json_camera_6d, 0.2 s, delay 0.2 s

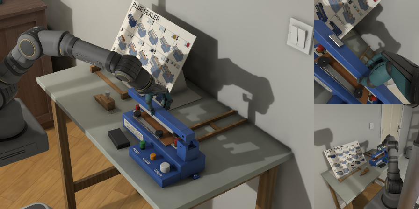R 3 17 1619, 2 85 53, 83 -31 46, 26, tips 13 20 104, 17 58 105, 3 58 105. Base. Camera 1018, 0 -84 -54
{"arm": {"position": [0.003, 0.017, 1.619], "rotation": [-0.557, -0.431, 0.710, 0.830, -0.309, 0.464], "gripper": 0.026, "thumb": [0.013, 0.020, 0.104], "index": [0.017, 0.058, 0.105], "middle": [0.003, 0.058, 0.105]}, "base": [0.000, 0.000, 0.000]}

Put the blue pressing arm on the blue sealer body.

{"arm": {"position": [0.003, 0.019, 1.622], "rotation": [-0.558, -0.439, 0.705, 0.830, -0.323, 0.455], "gripper": 0.011, "thumb": [0.015, 0.052, 0.091], "index": [0.017, 0.037, 0.097], "middle": [0.004, 0.046, 0.100]}, "base": [0.000, 0.000, 0.000]}
